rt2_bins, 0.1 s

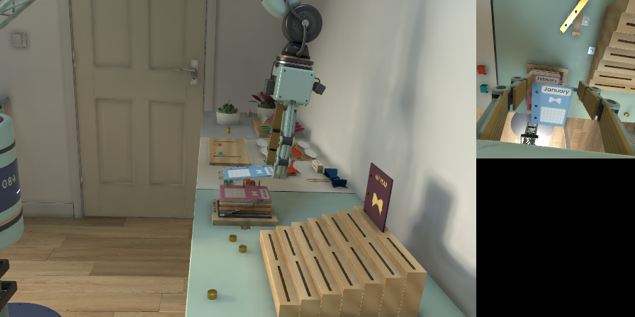R 850 -93 150, -10 -6 -99, 3 -100 5, 100. Base. Camera 701 -1068 466, 5 95 -30, 100 -3 6

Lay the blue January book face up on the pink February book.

0 127 133 119 130 133 126 125 128 128 128
